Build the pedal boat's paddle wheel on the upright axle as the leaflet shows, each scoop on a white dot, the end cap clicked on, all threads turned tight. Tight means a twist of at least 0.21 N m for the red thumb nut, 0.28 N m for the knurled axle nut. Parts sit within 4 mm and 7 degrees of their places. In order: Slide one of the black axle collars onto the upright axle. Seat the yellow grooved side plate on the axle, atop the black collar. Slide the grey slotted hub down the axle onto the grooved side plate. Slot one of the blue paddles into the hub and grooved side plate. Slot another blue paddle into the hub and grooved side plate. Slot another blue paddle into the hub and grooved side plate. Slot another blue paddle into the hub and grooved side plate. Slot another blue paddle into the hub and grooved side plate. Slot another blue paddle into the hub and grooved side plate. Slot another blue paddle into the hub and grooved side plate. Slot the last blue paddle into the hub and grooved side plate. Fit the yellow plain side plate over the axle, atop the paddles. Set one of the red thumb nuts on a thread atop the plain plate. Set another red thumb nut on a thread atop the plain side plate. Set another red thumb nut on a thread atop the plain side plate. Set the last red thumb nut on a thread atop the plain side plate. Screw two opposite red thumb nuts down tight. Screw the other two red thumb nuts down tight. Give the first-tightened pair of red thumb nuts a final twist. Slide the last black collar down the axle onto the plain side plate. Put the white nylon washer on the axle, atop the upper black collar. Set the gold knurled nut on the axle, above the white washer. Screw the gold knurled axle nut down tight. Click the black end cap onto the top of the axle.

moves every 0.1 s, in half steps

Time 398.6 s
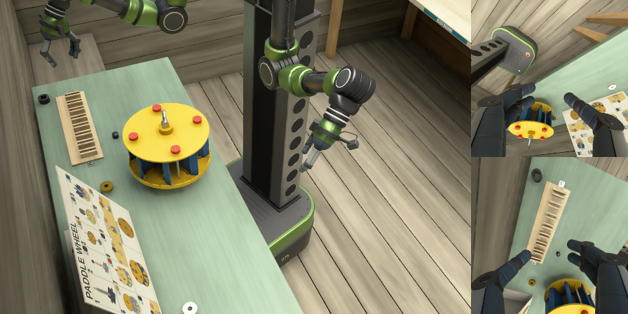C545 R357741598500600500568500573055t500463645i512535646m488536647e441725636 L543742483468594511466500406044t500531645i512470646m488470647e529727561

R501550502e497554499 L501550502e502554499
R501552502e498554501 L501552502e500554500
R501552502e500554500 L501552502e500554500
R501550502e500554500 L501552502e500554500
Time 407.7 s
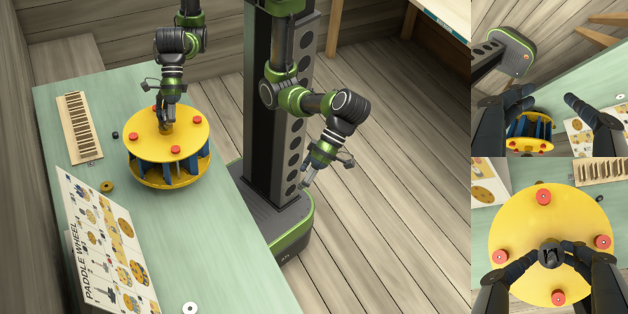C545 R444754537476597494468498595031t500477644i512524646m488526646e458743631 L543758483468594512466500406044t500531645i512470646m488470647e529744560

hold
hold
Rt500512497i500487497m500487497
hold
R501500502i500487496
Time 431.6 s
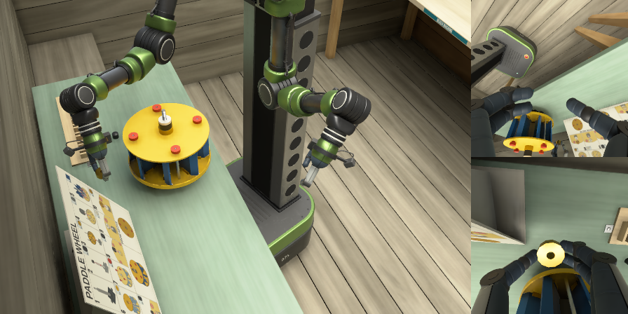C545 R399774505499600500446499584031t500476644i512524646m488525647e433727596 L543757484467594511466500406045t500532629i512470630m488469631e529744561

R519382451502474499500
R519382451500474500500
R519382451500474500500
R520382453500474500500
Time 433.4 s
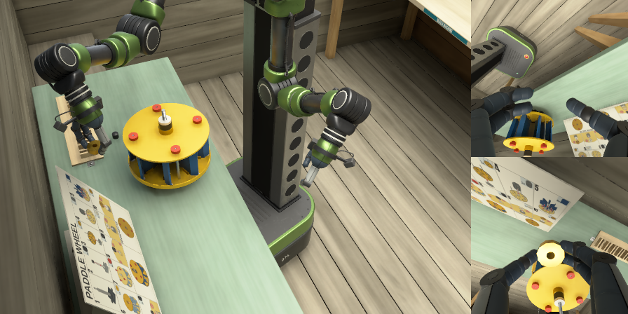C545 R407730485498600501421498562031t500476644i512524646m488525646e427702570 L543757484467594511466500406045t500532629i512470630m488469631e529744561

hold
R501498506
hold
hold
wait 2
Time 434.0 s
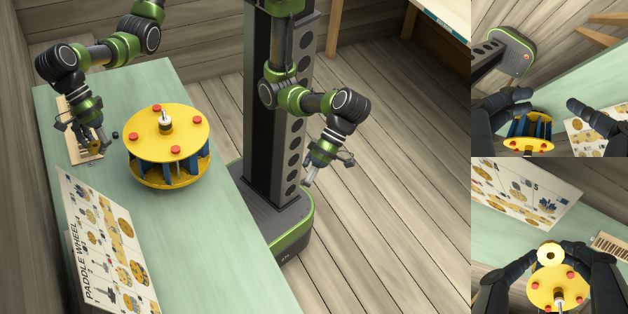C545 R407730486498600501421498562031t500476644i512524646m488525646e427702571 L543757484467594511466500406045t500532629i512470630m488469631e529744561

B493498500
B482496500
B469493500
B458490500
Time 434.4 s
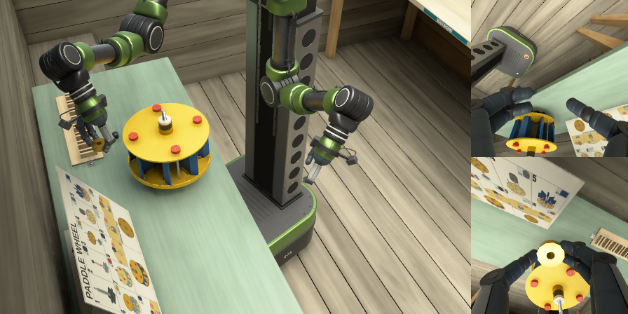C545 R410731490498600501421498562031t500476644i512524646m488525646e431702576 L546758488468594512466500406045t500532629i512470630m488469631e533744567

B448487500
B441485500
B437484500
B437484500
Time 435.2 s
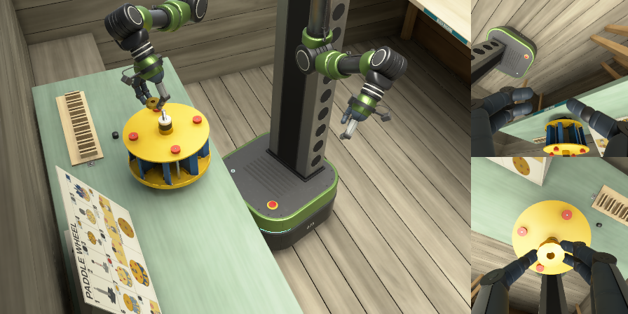C545 R440730531498600501421498562031t500476644i512524646m488525646e460702616 L577757530467594511466499406045t500532629i512470630m488469631e562744607

B470493500
B483496500
R494502496
hold
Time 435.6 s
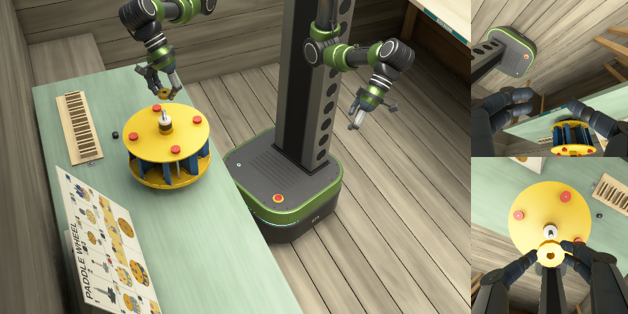C545 R446729539498600501421498562031t500476644i512524646m488525646e465702623 L582757537467594511466499406045t500532629i512470630m488469631e567744614

hold
hold
hold
hold
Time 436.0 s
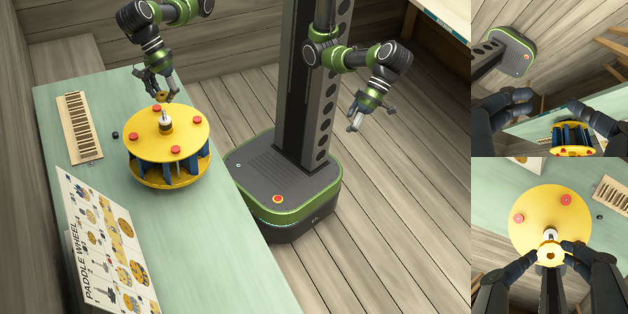C545 R444730537498600501421498562031t500476644i512524646m488525646e465702623 L581758536468594511466500406045t500532629i512470630m488469631e567744613

hold
hold
hold
hold
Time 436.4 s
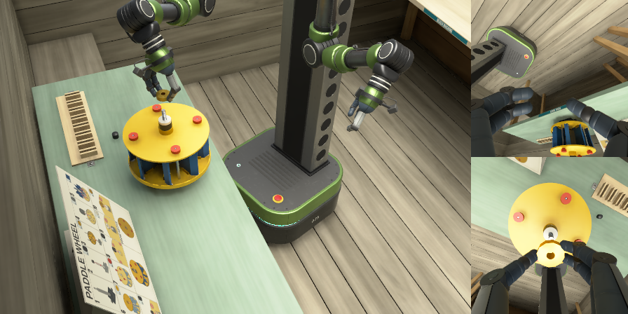C545 R445730538498600501421498562031t500476644i512524646m488525646e465702623 L582757536467594511466500406045t500532629i512470630m488469631e567744614

Rt500518494i500486496m500481493
hold
hold
R494526501
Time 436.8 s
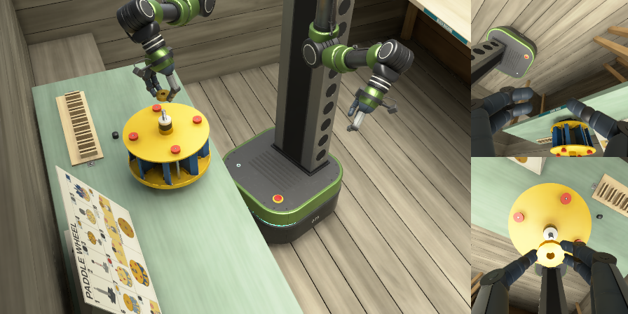C545 R445730538498600501421498562031t500476644i512524646m488525646e465702623 L582757536467594511466500406045t500532629i512470630m488469631e567744614

R490552498
R488552499
hold
hold
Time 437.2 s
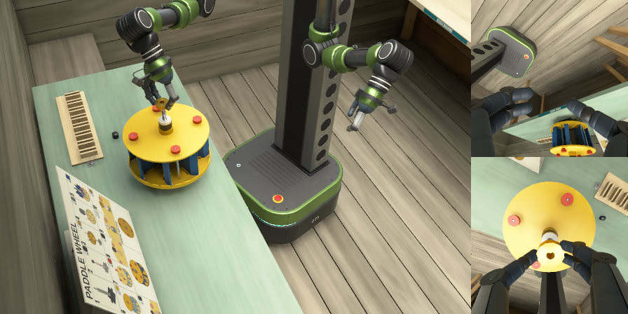C545 R443737537498600501421498562031t500476644i512523646m488525646e465703624 L581758536467594511466500406045t500532629i512470630m488469631e567744614

hold
hold
hold
R503502505499500498500
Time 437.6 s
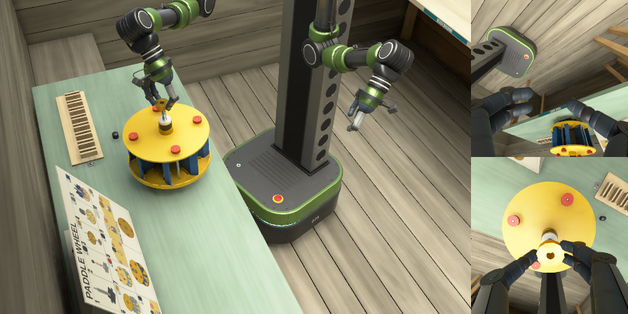C545 R443737537498600501421498562031t500476644i512523646m488525646e465703624 L581757536467594511466500406045t500532629i512470630m488469631e567744614

R503508507
R504510509
R503508505499500498500
hold
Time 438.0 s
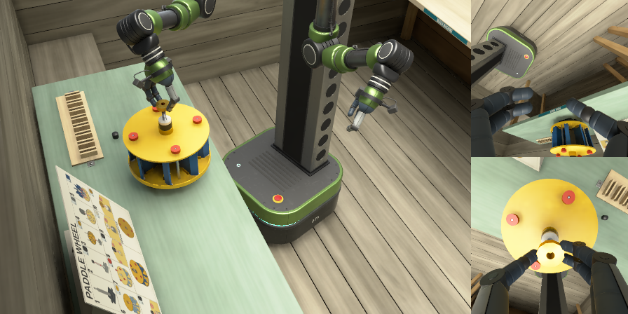C545 R444739538499600501421499562031t500476644i512523646m488525646e465704625 L581757536467594511466500406045t500532629i512470630m488469631e567744614

hold
hold
R500498504
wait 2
R500502504
R500508504
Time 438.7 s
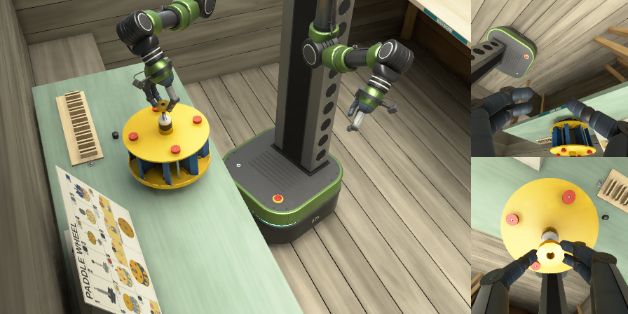C545 R444740538500600501421499562031t500476644i512523646m488525646e465704625 L581757536467594511466500406045t500532629i512470630m488469631e567744614

R500512504
R500512504
R500508504
hold
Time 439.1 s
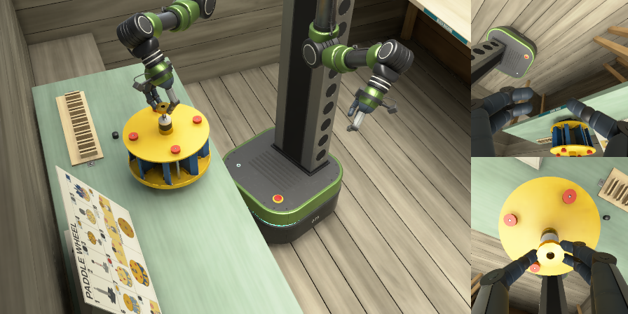C545 R443742538500600501421499562031t500476644i512523646m488525646e465705625 L581757536467594511466500406045t500532629i512470630m488469631e567744614

hold
hold
R502508504t500517495i500487496m500483494
R502518504t500515496i500489497m500484495
R502526504t500514496i500490497m500485495
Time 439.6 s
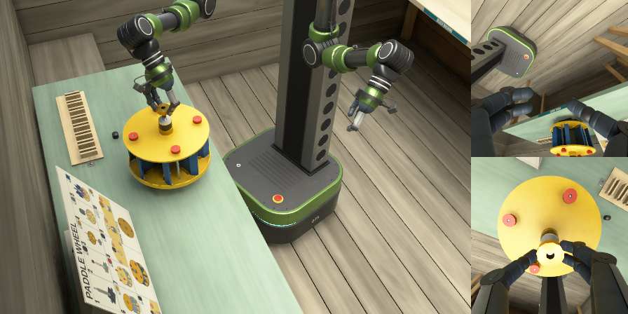C545 R443743538500600501421499562031t500476645i512523646m488525646e465705626 L581757536467594511466500406045t500532629i512470630m488469631e567744614

R502526504t500513496m500486495
R502520504t500512497i500491498m500487496
R502512504500506500500i500492498
R502504504500538500500t500511497m500488496
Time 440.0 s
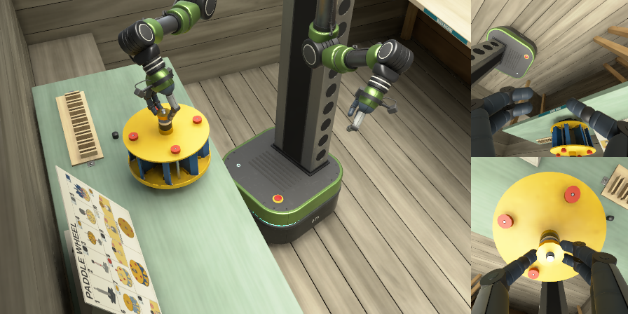C545 R443747538500600501422499562032t500475645i512524646m488525646e466706626 L581758536467594511466500406045t500532629i512470630m488469631e567744614

R502500504500576500500
R502500504500606500500
R502500504500618500500
R502500504500622500500
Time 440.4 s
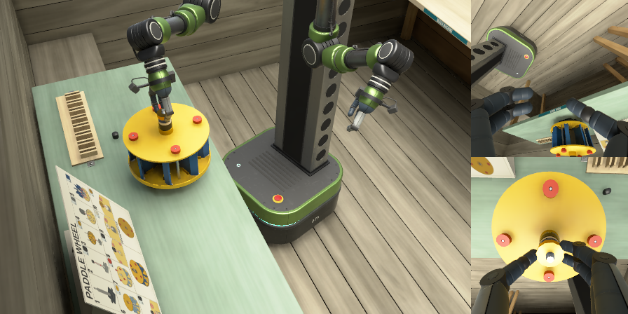C545 R443747538500600502460499592032t500475645i512524646m488525646e470713630 L581757536467594511466500406045t500532629i512470630m488469631e567744614

R501502502500616500500t500508498i500495498m500491497
R501500502498584501500t500503499i500498499m500497499
Rt500499500i500501500m500501500
R502500504498518501500t500498500i500502500m500502500
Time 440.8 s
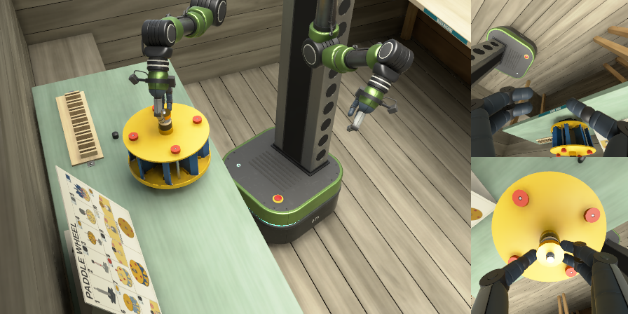C545 R443747538501600501509499600033t500474645i512524646m488526646e474716632 L581757536467594511466500406045t500532629i512470630m488469631e567744614

Rt500497500i500503500m500503500
Rt500496500i500504500m500504500
R501498502t500494500i500507500m500505500
hold
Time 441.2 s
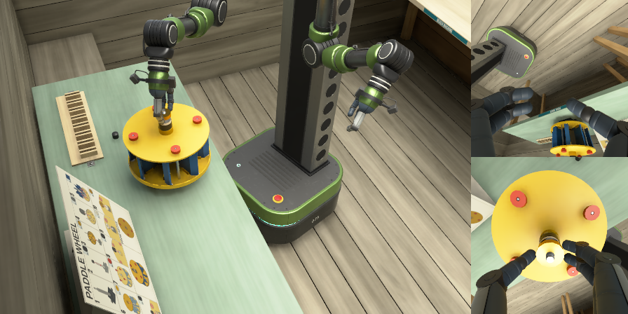C545 R443748538501600501514499599043t500470645i512529646m488530646e474717633 L581758536467594511466500406045t500532629i512470630m488469631e567744614

hold
hold
R499498503500492500500i500500501
R500496504500452500500
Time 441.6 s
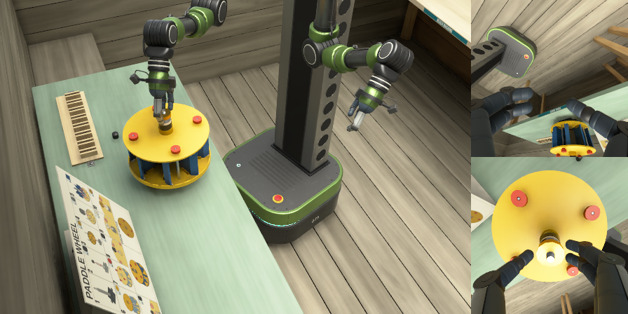C545 R443748538500600501511499599048t500467645i512533646m488532646e474717633 L581757536467594511466500406045t500532629i512470630m488469631e567744614

R500492504500404500500
R500492504500368500500
R501494502499352498500
R501496502496348497500
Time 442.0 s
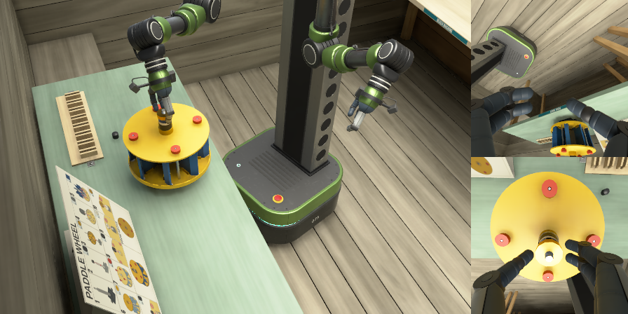C545 R443747538499600502443498582048t500467645i512532647m488532646e469712630 L581757536467594511466500406045t500532629i512470630m488469631e567744614

R503496501497348495500
R501498502498352496500
R504496503498358496500t500502501i500497500m500498501
R504496505498394496500t500510501i500495500m500490501
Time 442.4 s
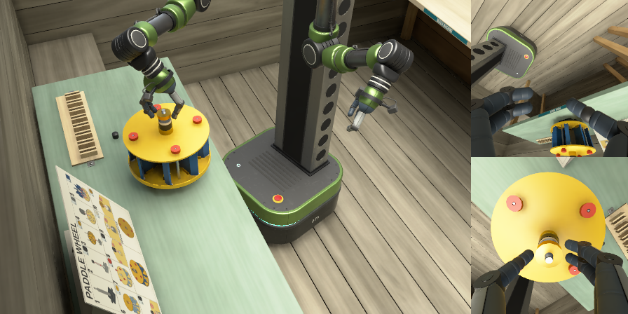C545 R443747538499600501402499522048t500467645i512532647m488532646e463696620 L581757536467594511466500406045t500532629i512470630m488469631e567744614

R506496504498438496500t500510500i500495499m500490500
Rt500506500i500494500m500494500
Rt500500499i500495500m500499500
Ri500495500
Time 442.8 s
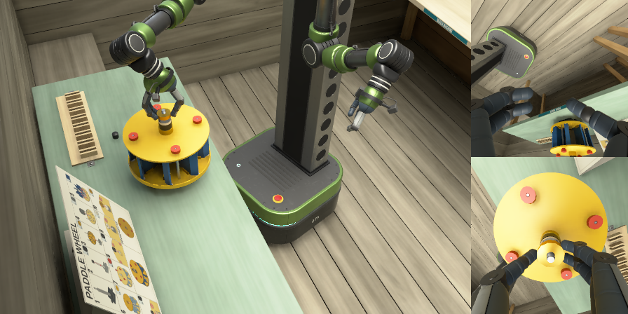C545 R444747538500600500400500495035t500473646i512525647m488526647e462687616 L581757536467594511466500406045t500532629i512470630m488469631e567744614

R500498504t500505499i500499500m500496499
Rt500511498i500496499m500492498
R502498504500504500500t500512497i500495498m500491497
R500498504500538500500
R497500504500584500500t500509497
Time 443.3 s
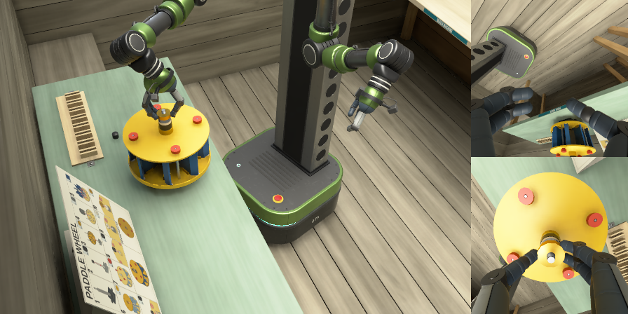C545 R444747538500600500400500505032t500476645i512524646m488525647e462689617 L582758536467594511466500406045t500532629i512470630m488469631e567744614

R497500504500622500500
R498500505500642500500t500510497i500495499m500491498
R500500504500650500500t500512497i500494499m500490498
R500500504498654501500t500514496i500493498m500489497
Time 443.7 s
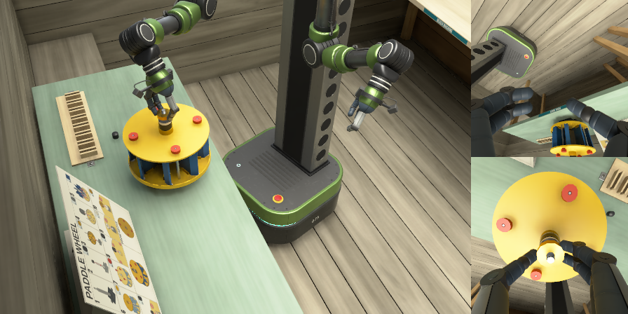C545 R443747538500600501426499567032t500475645i512524646m488525647e466707626 L582757536467594511466500406045t500532629i512470630m488469631e567744614

R502500504498654501500
R502500504498654501500
R502498504498620501500
R504498503496572502500
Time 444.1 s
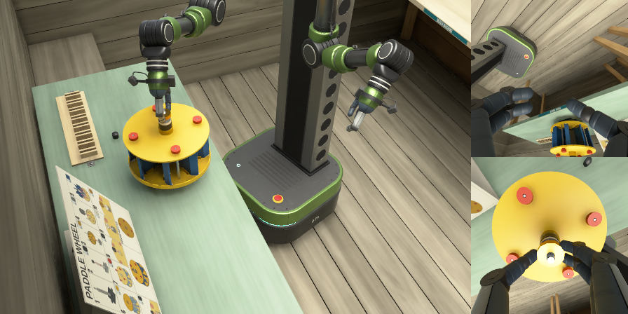C545 R443748538501600501506499600032t500475645i512524646m488525647e473716632 L581757536467594511466500406045t500532629i512470630m488469631e567744614

hold
hold
hold
hold
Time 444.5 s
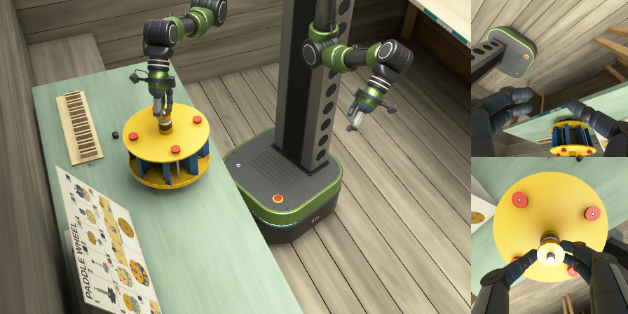C545 R443748538500600500514500599032t500475645i512524646m488525647e474717633 L581757536468594511466500406045t500532629i512470630m488469631e567744614

R504498503500476500500t500509498i500495499m500492498
R504498503500448500500t500502500i500499500m500498500
R504496505502408499500t500499500i500501500m500501500
R504496505502376499500t500498500i500502500m500502500
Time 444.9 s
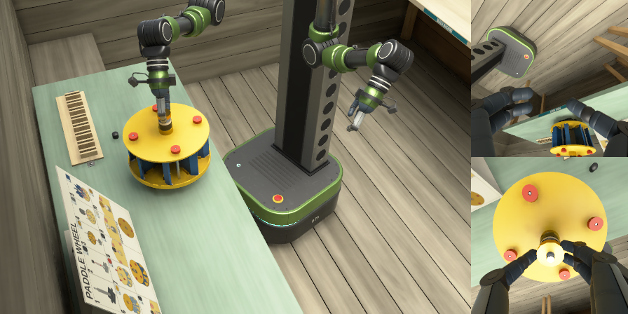C545 R443747538500600501482499598035t500473646i512525646m488526647e472716632 L581757536467594511466500406045t500532629i512470630m488469631e567744614

R502498504500356500500t500497500i500504500m500504500
R499496503497348499500t500496500i500505500m500506500
R499496503496346497500t500495500i500505500
R501496502498350496500t500505500i500496500m500494500
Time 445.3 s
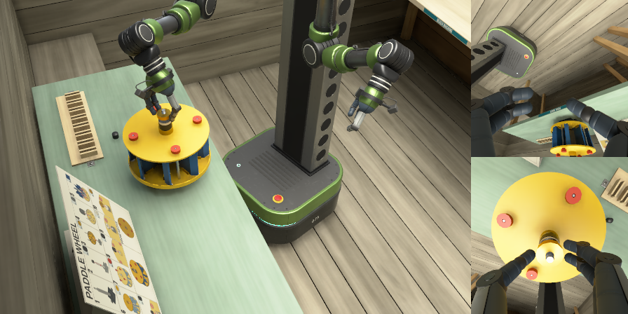C545 R443748538499600500414499550044t500469646i512530646m488531647e466706626 L582757536467594511466500406045t500532629i512470630m488469631e567744614

R504498503500372496500t500505500i500495500m500495500
R504496503500404496500t500505500m500494500
R503496505499462498500t500499500i500495500m500499500
R502498504500520500500t500505499i500497500m500495499
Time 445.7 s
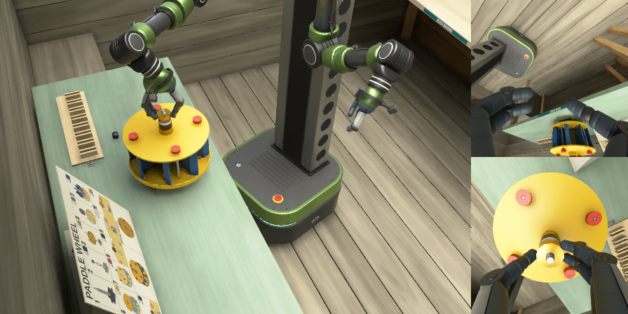C545 R443748538500600500400500505036t500473646i512525647m488527647e462690617 L581758536467594511466500406045t500532629i512470630m488469631e567744614

R500500504500578500500t500510497i500495498m500492497
R502500504500618500500t500511497i500494498m500491497
R502498504500642500500t500511497i500494498m500490498
R502498504500652500500t500511496i500493498m500489497
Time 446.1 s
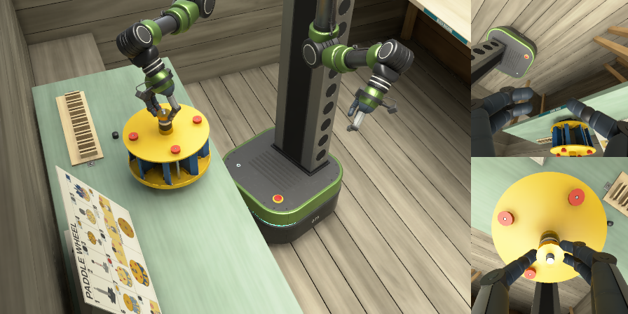C545 R443748538500600501423499564032t500475645i512524646m488526647e465704625 L581757536467594511466500406045t500532629i512470630m488469631e567744614

R502498504497654499500t500512496
R502498504497650499500i500492498
R502496504496630502500
R504496503496598502500t500509498i500494499m500492498
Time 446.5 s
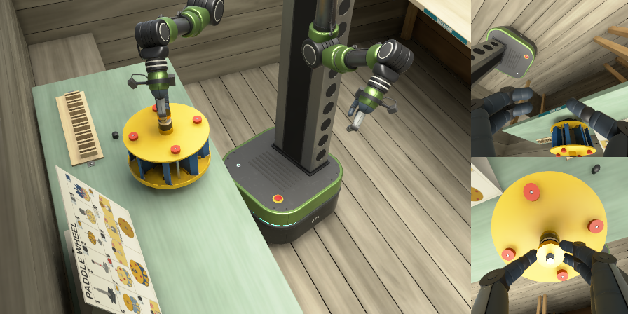C545 R443748538501600501493499600032t500475645i512523646m488525647e472715632 L581757536467594511466500406045t500532629i512470630m488469631e567744614

R504496503498540501500t500503499i500498499m500497499
R504496503498482501500t500499500i500501500m500501500
R504494503500422500500t500498500i500502500m500502500
R504494503500382500500t500497500i500503500m500504500
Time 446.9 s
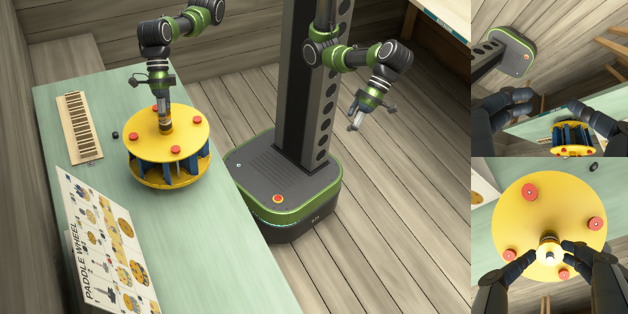C545 R443748538500600501481499598037t500472645i512526646m488527647e472716632 L581757536467594511466500406045t500532629i512470630m488469631e567744614

R501496502500358500500t500497500i500504500m500505500
R501496502497350499500t500496500i500505500
R499498503496346497500
R499498503498350496500t500504501i500496501m500495500
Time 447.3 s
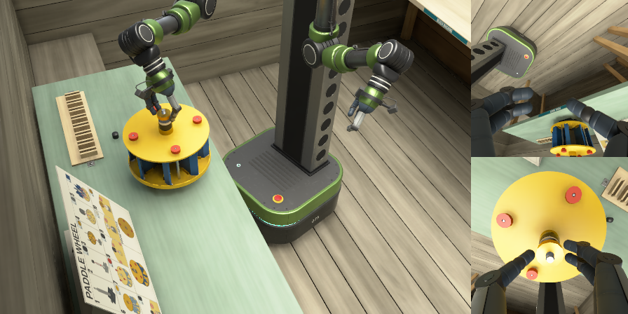C545 R443748538499600501414499550045t500468645i512530646m488531647e466706626 L581757536467594511466500406045t500532629i512470630m488469631e567744614

R502496504498370496500t500504500i500496500m500495500
R504494503498402496500t500505500i500495500m500495500
R504496505499462498500t500501500i500495500m500495500
R502498504500522500500t500502500i500499500m500498500
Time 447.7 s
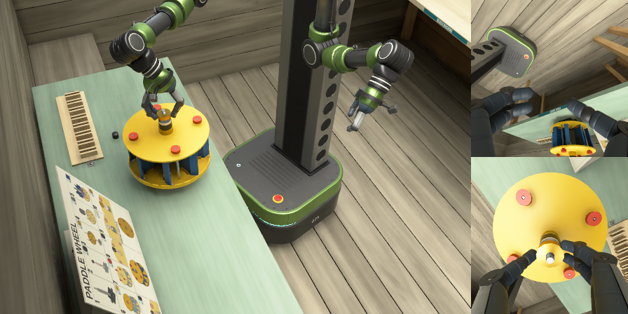C545 R443748538500600500400500504036t500473645i512525647m488527647e462690618 L581758536467594511466500406045t500532629i512470630m488469631e567744614

R502500504500580500500t500507498i500496499m500495498
R502500504500620500500t500512496i500492497m500491497
R502500504500642500500t500512496i500491497m500490497
R502498504500650500500t500512497i500491498m500489498
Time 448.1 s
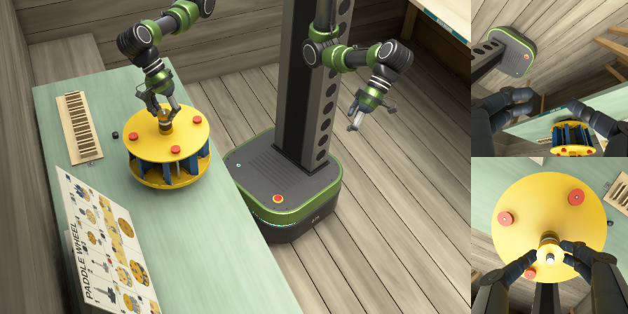C545 R443748538499600501423499564033t500475645i512524646m488526646e465704625 L581757536467594511466500406045t500532629i512470630m488469631e567744614

R502498504497654499500
R502498504497650499500
R504498503496630500500
R504496503496602502500
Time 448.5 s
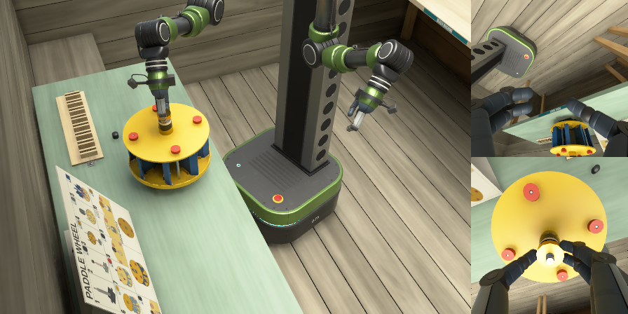C545 R443748538501600501486499599032t500475645i512524646m488525647e472715632 L581757536467594511466500406045t500532629i512470630m488469631e567744614

R503496501498564501500
R503498501
hold
hold
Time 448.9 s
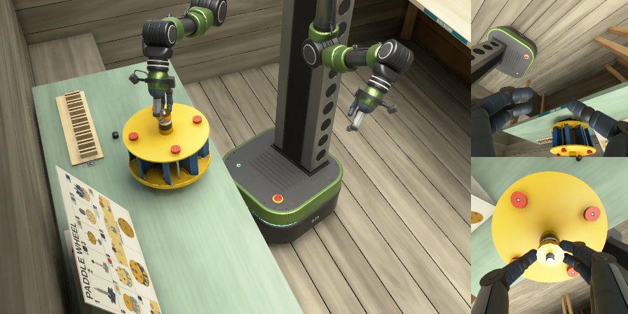C545 R443748538501600500513499599032t500475645i512524646m488525647e474717633 L581757536467594511466500406045t500532629i512470630m488469631e567744613

hold
R504496503498476501500t500509498i500493498m500492498
R505496502498448501500t500503499i500498499m500497499
R505496502500408500500t500499500i500501500m500501500
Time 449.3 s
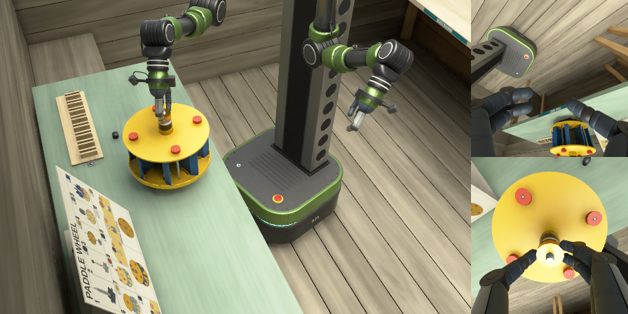C545 R443748538500600500497500600034t500474645i512525646m488526647e473717633 L581757536467594511466500406045t500532629i512470630m488469631e567744613

R505496502500378500500t500498500i500502500m500502500
R501496502500358500500t500497500i500503500m500504500
R499496503497350499500t500497500i500504500m500505500
R499496503496346497500t500496500i500505500m500505500
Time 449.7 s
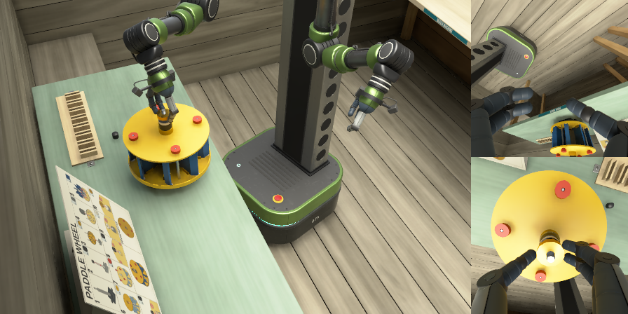C545 R444748538499600501427498568041t500471645i512529647m488530647e467709628 L582757536467594511466500406045t500532629i512470630m488469631e567744614

R499496503498350496500t500504500i500495500m500495500
R501496502498370496500t500504500i500495500m500495500
R504496503498402496500m500495500
R504496505499462498500t500501500i500499500m500499500
